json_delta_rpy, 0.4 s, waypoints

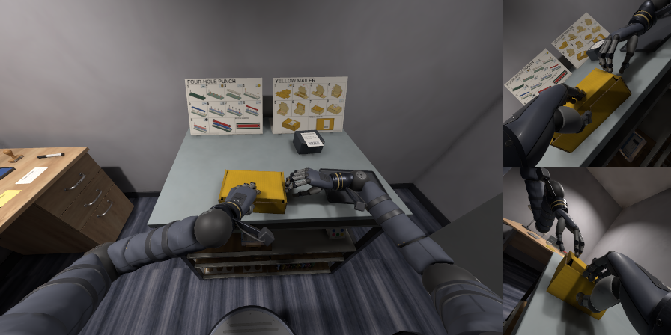R 502 -163 924, 5 74 -67, 5 67 74, 31, tips 15 24 125, 21 70 125, 4 69 125, -13 70 121, -27 72 110. L 429 -12 941, 26 -14 -95, -89 35 -30, 39, tips 16 -53 119, 21 -107 124, 4 -107 125, -13 -107 121, -28 -105 102. Base. Head -2 44. Camera 133 -3 1410, 72 -2 -70, -3 -100 0

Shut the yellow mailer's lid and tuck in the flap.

{"right": {"position": {"x": 4.6, "y": -6.7, "z": 47.2}, "rotation": {"roll": -15.1, "pitch": 2.3, "yaw": -11.9}, "thumb": {"thumb_x": 0.2, "thumb_y": 0.1, "thumb_z": 0.3}, "index": {"index_x": 0.0, "index_y": -1.5, "index_z": -0.3}, "middle": {"middle_x": -0.2, "middle_y": -0.2, "middle_z": 0.7}, "ring": {"ring_x": 0.1, "ring_y": -0.4, "ring_z": 0.6}, "little": {"little_x": 0.0, "little_y": -0.2, "little_z": 0.0}}, "left": {"position": {"x": -4.6, "y": 1.4, "z": -6.8}, "rotation": {"roll": 4.9, "pitch": 7.0, "yaw": -0.1}, "grip": 0.39, "thumb": {"thumb_x": 0.5, "thumb_y": -0.8, "thumb_z": -0.9}, "index": {"index_x": 0.0, "index_y": 0.0, "index_z": 0.4}, "middle": {"middle_x": 0.3, "middle_y": 1.5, "middle_z": 0.2}, "ring": {"ring_x": 0.1, "ring_y": 1.0, "ring_z": 0.4}, "little": {"little_x": 0.0, "little_y": -0.3, "little_z": 0.5}}, "base": {"forward": 0.1, "left": 0.0, "turn_left": 0.0}}
